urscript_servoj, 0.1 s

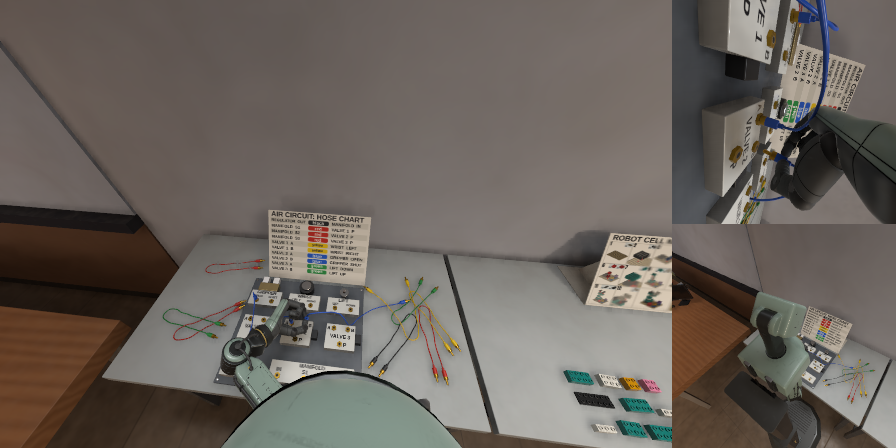R joints -52 -4 100 -68 -90 10, 463 118 89, 21 -86 -46, 97 24 -1, 0, tips 24 42 128, 25 67 131, 8 55 75, -14 52 66. Torso joints 755. Base. Head 3 44. Camera 112 4 889, 72 4 -70, 5 -100 0
servoj([-0.9083, -0.0682, 1.7512, -1.1921, -1.5777, 0.1758])
rq_move(255)
set_thumb([0.024, 0.042, 0.128])
set_index([0.025, 0.067, 0.131])
set_middle([0.008, 0.055, 0.075])
set_ring([-0.014, 0.052, 0.066])
set_torso([0.755])
set_base([0.000, 0.000, 0.0000])
set_head([0.0527, 0.7694])

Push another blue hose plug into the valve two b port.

set_thumb([0.027, 0.051, 0.124])
set_index([0.027, 0.059, 0.126])
set_ring([-0.014, 0.052, 0.067])
